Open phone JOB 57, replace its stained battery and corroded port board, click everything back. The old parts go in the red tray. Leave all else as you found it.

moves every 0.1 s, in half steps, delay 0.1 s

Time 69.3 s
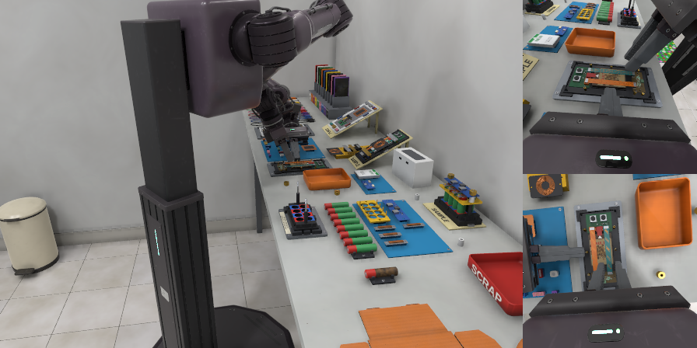C523 R521625576538593504510500401019e549513555 L528629590510552415401500488000e461537647

R501526496
R502514494
R502504494
hold
hold
hold
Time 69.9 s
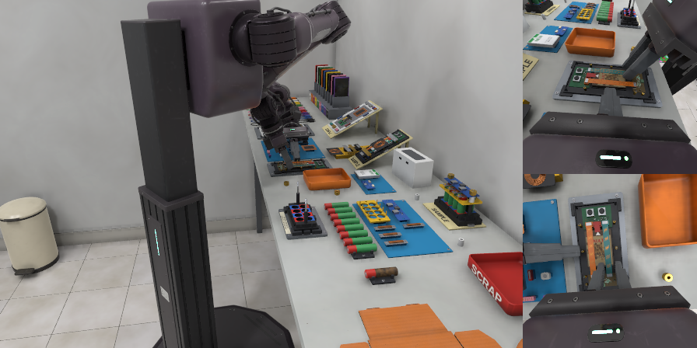C523 R521628576537593504510500401019e548516555 L528629590510552415401500488000e461537647

hold
R502500497
R503500500
hold
R501498496
hold
hold
R502498494500500500481
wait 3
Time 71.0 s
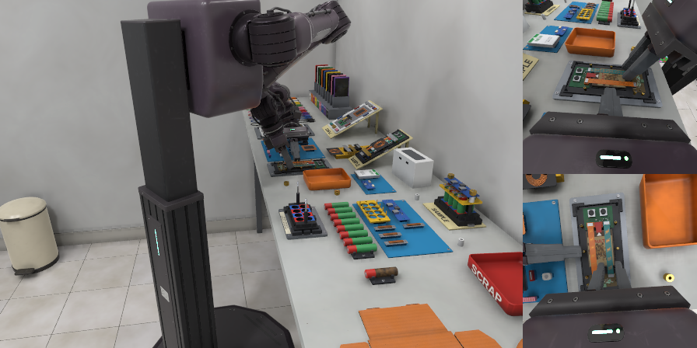C523 R522628576537593504510500401019e548516555 L528629590510552415401500488000e461537647

hold
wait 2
R501496496
R501492496
R502484497
R505482494502498501500
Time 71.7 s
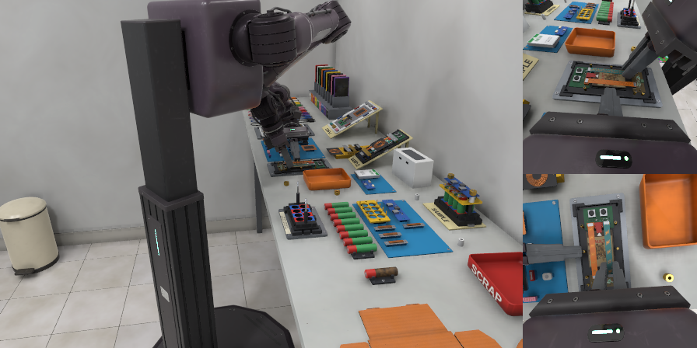C523 R521627576537593504510500401010e548515555 L528629590510552415401500488000e461537647

R514480495500492503500
R524482498498486503500
R540488503496476505500
R555494507498468506500
R567496514497460508500e547466453
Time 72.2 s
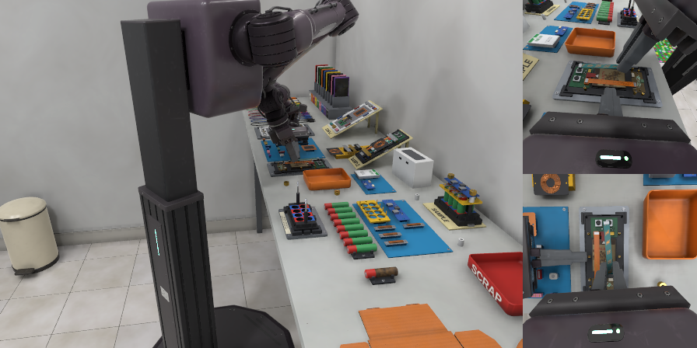C523 R528623578534594507525498403010e556508548 L528629590510552415401500488000e461537647

R575498520497454508500e545466449
R578500530500448507500e551484441
R576500536500448507500e557512433
R573498543501448506500e555530431
R567498551502446504500e544542443
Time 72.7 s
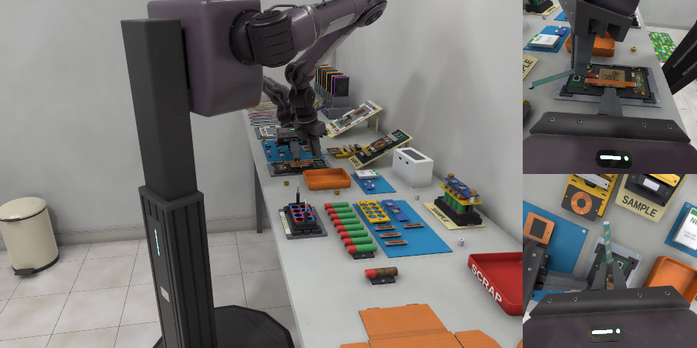C523 R548623587522596517564499424010e571507530 L528629590510552415401500488000e461537647

R559498558503446502500e527540465
R551500565504446501500e511538489
R542498573506446499500e498526509
R533498576507448500500e486512527
R523498578508448499500e477510543
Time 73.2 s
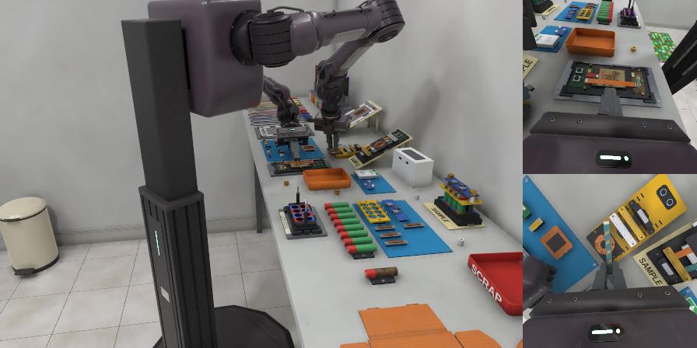C523 R562623604510596527592501460010e575514525 L528629590510552415401500489000e461537647

R515500579510450497500
R506508568510456497500
R502516557510464497500
R500524540507474498500
R501526526506482499500e481546525
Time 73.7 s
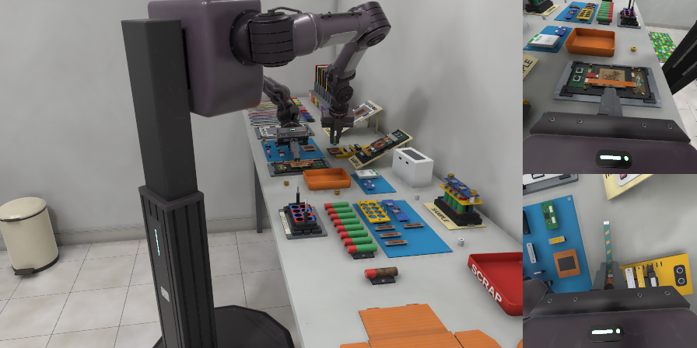C523 R565626626498593536600501504010e567519538 L528629590510552415401500488000e461537647

R500524510504490498500e486540515
R501520498e489530511
R499512494e490520510
Re491510508
hold
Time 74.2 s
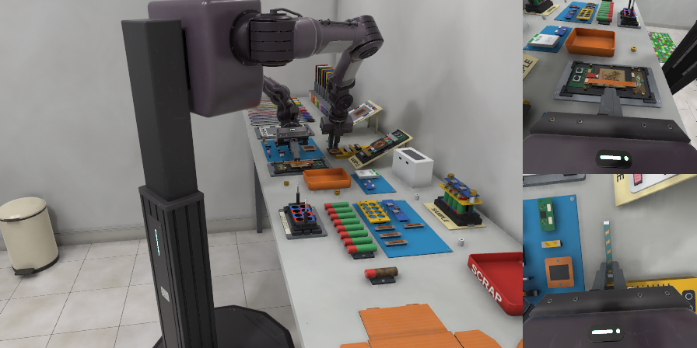C523 R565632629496593537599500511010e566525539 L528629590510552415401500488000e461537647

hold
hold
R502500494502500501510
R502500494502500501509
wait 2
R502500494500500500500
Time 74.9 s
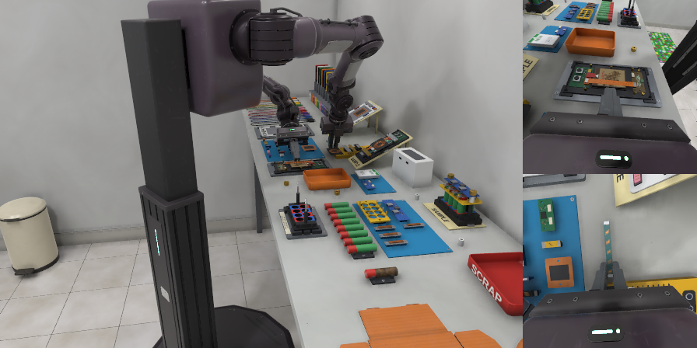C523 R564632629496593538599500511019e567525538 L528629590510553416401500488000e461537647

hold
R503498492
R503494492
R502486494
R502474494
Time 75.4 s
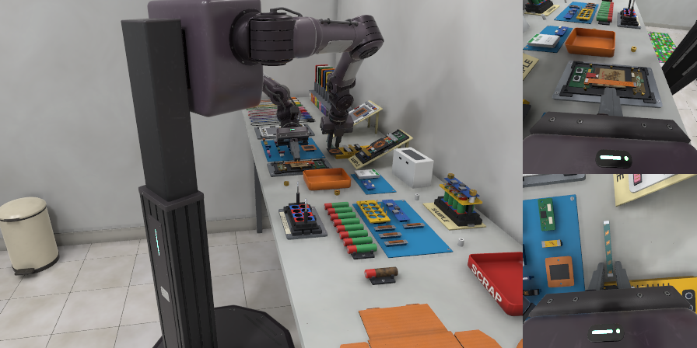C523 R565631629496593537599500511019e567524538 L528629590510552415401500489000e461537647

R502468484500506500500
R502466471497514500500
R502472451495524504500
R502480428492538504500
R493490404490552503500
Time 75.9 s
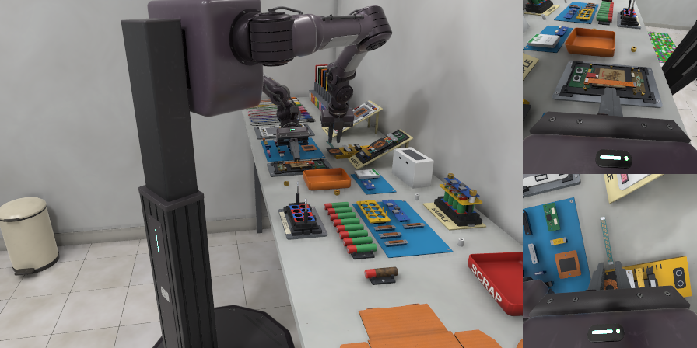C523 R565624620501594534600502492019e572518531 L528629590510552415401500488000e461537647

R478496387490564503500e522492461 Le512520491
R459500383492574501500
R437500391493578500500
R418500407495576496500
R403500426498576496500e466526560
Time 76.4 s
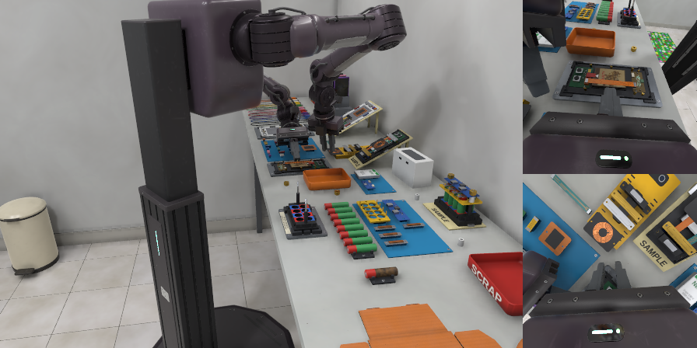C523 R551623592520596520572500431019e576519524 L528629590510553416401500488000e461537647

R395500447500574493500e444520596
R394500464502570491500e418506616
R404500477505560491500e405488614
R424502484505548491500e404482592
R447508487505536494500e422488566
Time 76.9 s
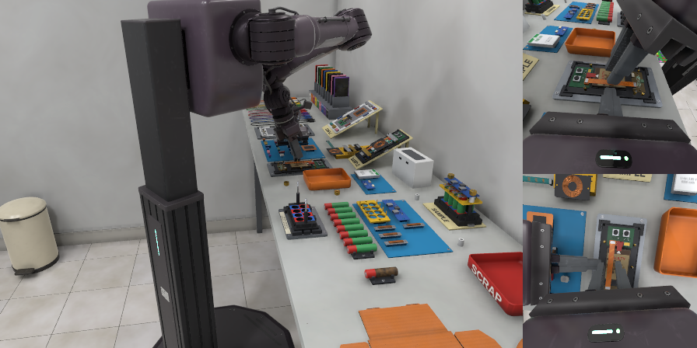C523 R525623584535593507522499402019e556519550 L528629590510552415401500488000e461537647

R469514491502522497500e448500538
R488516493501510498500e467504523
R498516496
R501516496
R500510493
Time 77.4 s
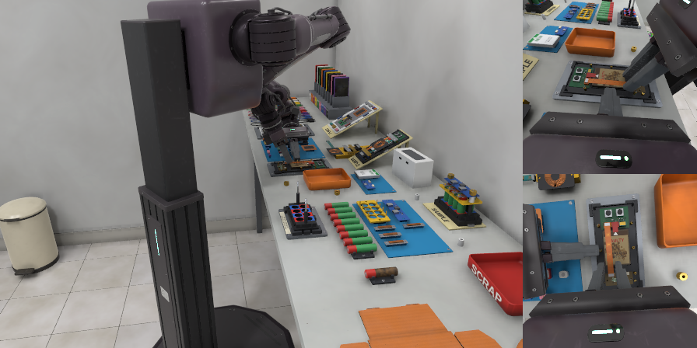C523 R521628584537593504511500401019e548520555 L528629590510552415401500488000e461537647

R502504494
hold
hold
R501498496502502501481
hold
R500500493500500500500
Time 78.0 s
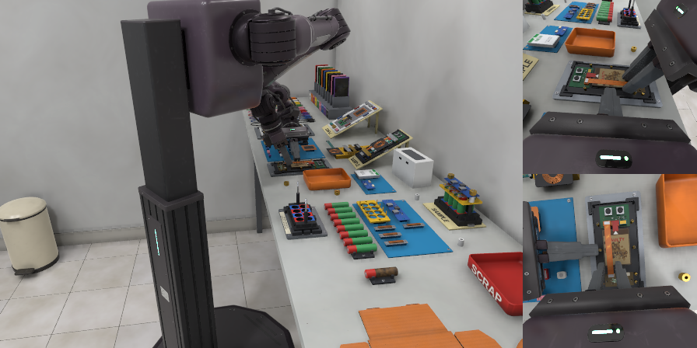C523 R521628584537593504510500401019e548520555 L528629590510552415401500488000e461537647

hold
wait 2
R501498496
R501494496
R501490496
R504482495
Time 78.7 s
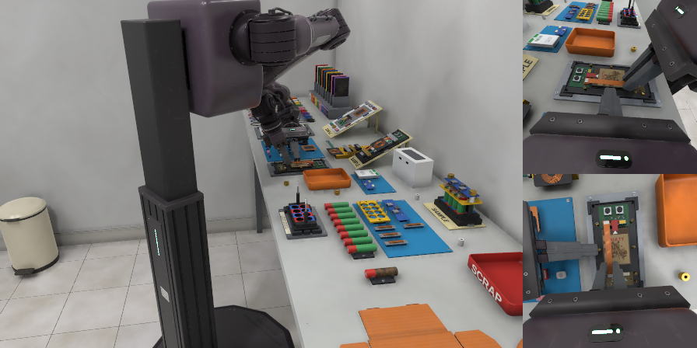C523 R521628584537593504511500401010e548520555 L528629590510552415401500489000e461537647

R506476495502496501500
R518476493500490503500
R532478494498484503500
R547482498496474505500
R560488501497466508500
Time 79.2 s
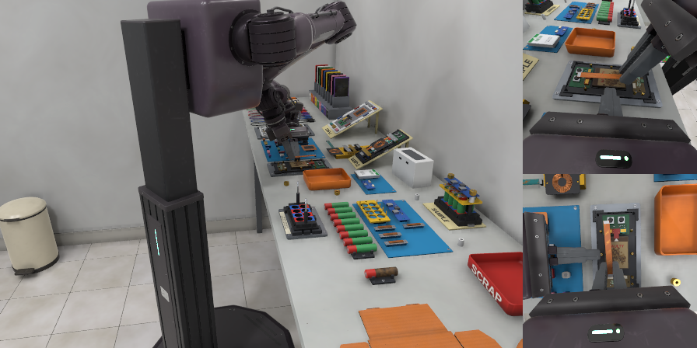C523 R525623584535593506520499402010e555514550 L528629590510552415401500488000e461537647

R575494504497458508500
R583498511497452508500
R584500519500448507500e545474441
R582500528501448506500e538482444
R579498535501448506500e536504447
